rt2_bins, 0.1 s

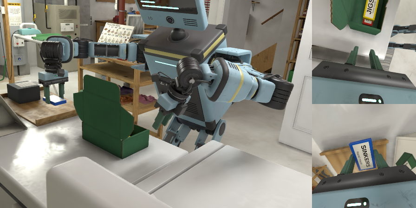R 588 -275 97, 0 1 -100, 100 3 0, 54. L 529 256 142, 0 -43 -90, -100 -3 1, 34. Base. Camera 1234 807 517, -73 -60 -33, -65 76 7

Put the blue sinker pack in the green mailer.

0 121 144 129 128 129 126 151 131 128 131 122 127 128 176 128 128 128
